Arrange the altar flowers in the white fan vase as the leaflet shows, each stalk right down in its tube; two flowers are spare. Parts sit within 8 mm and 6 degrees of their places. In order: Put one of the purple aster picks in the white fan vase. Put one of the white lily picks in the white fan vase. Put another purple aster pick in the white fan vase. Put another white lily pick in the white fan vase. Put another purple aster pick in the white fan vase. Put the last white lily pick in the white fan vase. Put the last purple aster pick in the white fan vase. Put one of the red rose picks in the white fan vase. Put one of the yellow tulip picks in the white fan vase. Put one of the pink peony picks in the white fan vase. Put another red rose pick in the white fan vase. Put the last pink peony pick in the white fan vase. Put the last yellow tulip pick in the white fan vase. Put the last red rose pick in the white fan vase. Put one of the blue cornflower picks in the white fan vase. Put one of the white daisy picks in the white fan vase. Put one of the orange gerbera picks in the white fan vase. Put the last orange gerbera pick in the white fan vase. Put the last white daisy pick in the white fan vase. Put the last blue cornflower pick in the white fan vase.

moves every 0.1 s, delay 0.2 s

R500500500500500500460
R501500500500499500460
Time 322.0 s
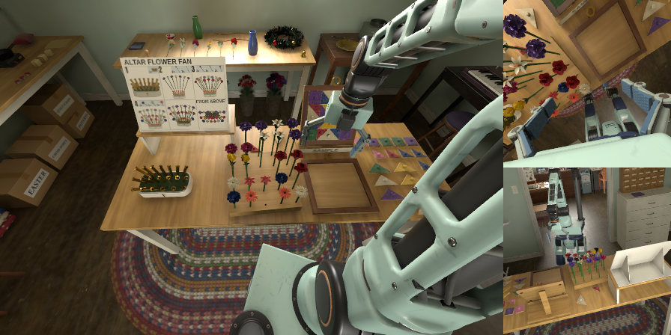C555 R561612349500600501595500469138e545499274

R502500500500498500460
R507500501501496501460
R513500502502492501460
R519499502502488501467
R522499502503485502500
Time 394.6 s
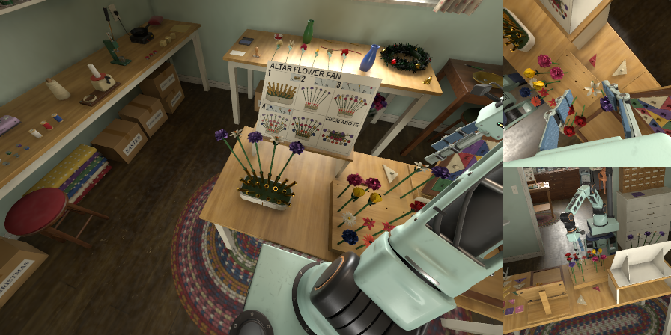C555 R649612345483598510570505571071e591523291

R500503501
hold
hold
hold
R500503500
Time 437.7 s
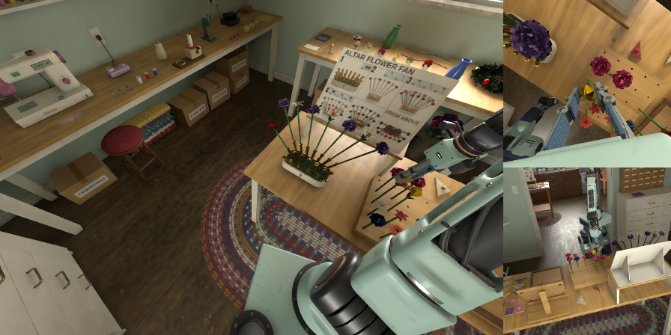C555 R633628335494599513598504519035e579510280

R480472507500498499500
R467484511499498499500
R456493513499498498500
R452498514499498497500
R450500514500498497500
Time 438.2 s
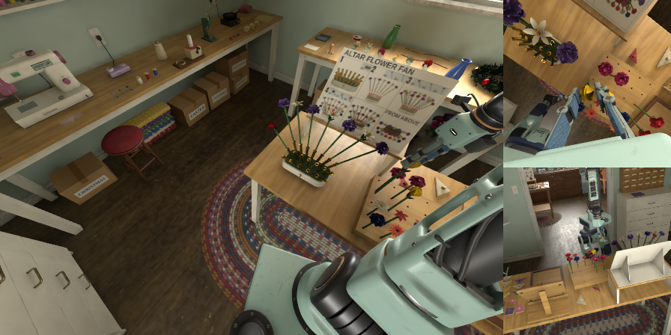C555 R622612339495599513597502522035e567503275

R450500514500498498500
R451500514499497498500
R451500514499497498500
R450500514499498497500
R450500514500498497500
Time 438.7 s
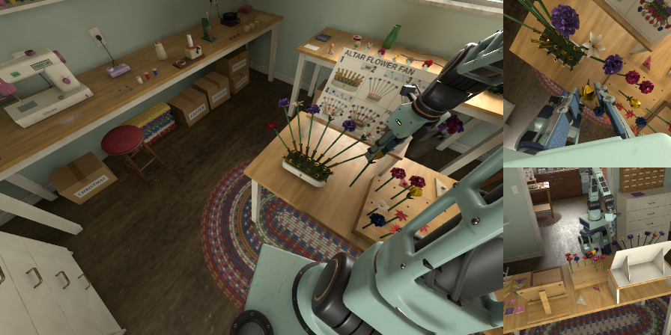C555 R594612346501599512596496527035e555500272

R452499517500498497500
R454499520499498497500
R457498525499498495500
R459497530499497494500
R461495533499497493500
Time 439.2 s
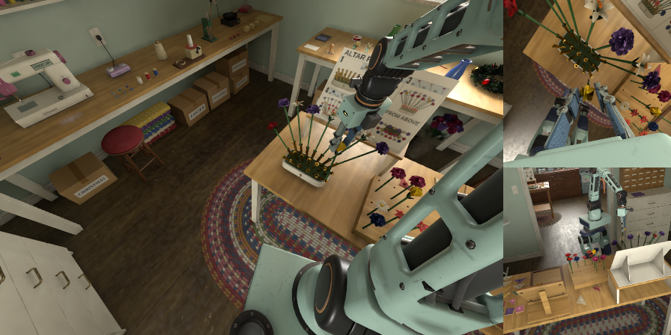C555 R568611356507599510595490530035e548500274

R462496535499498493500
R462496536500498492500
R463496535500498492500
R463497535499498492500
R463498535499498492500
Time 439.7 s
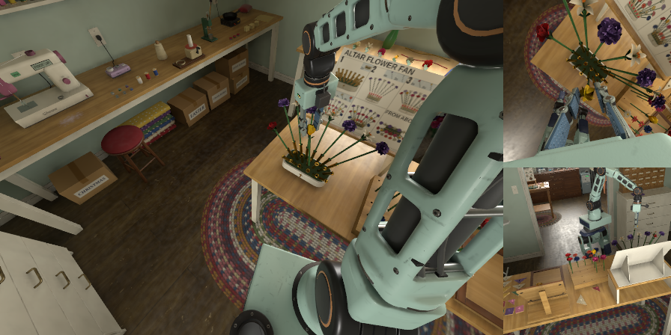C555 R546609375521597509591477535035e542506291

R465500534499498493500
R470503530500498494500
R480509522500498495500
R490513514500499497500
R499512507
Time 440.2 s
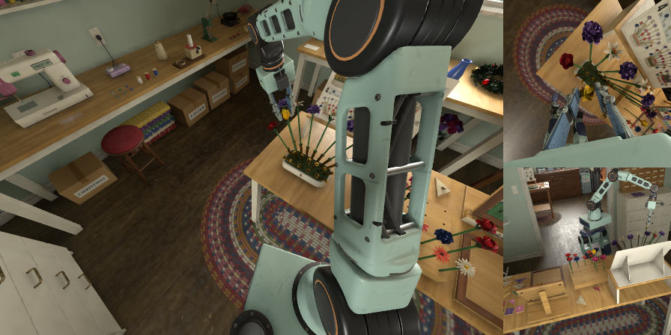C555 R527609392534594507586466538035e530519309

R503509502501499500500
R503506499
R501503499
hold
hold
